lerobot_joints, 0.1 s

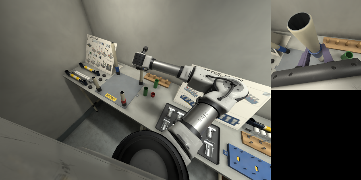R joints 43 99 -88 119 -130 72 78, 815 146 216, 76 10 -65, 13 -99 -1, 33. Torso joints 684. Base. Camera 243 22 621, 61 19 -77, 29 -96 0
{"j1.pos": 43.0, "j2.pos": 98.5, "j3.pos": -87.8, "j4.pos": 118.8, "j5.pos": -129.6, "j6.pos": 72.0, "j7.pos": 77.5, "grip.pos": 30, "t1.pos": 683.9, "forward.pos": 0.0, "left.pos": 0.0, "turn_left.pos": 0.0}

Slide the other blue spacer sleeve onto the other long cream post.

{"j1.pos": 42.8, "j2.pos": 95.3, "j3.pos": -92.6, "j4.pos": 119.1, "j5.pos": -134.9, "j6.pos": 70.2, "j7.pos": 79.3, "grip.pos": 21, "t1.pos": 685.3, "forward.pos": 0.0, "left.pos": 0.1, "turn_left.pos": 0.0}
